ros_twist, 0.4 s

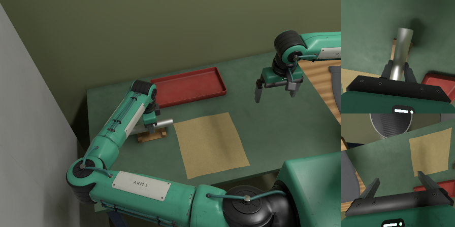R 491 14 251, 0 0 -100, -1 100 0, 110. L 583 445 60, 0 0 -100, 100 9 0, 32. Base. Camera -129 402 1050, 61 -3 -79, -14 -99 -7

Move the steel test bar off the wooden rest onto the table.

right_twist: {linear: {x: -0.062, y: -0.002, z: -0.133}, angular: {x: 0.02, y: 0.00, z: 0.03}}
right_gripper: {position: 0.043}
left_twist: {linear: {x: -0.085, y: -0.156, z: 0.045}, angular: {x: 0.00, y: 0.00, z: -0.04}}
left_gripper: {position: 0.000}
cmd_vel: {linear: {x: 0.000, y: 0.000}, angular: {z: 0.000}}
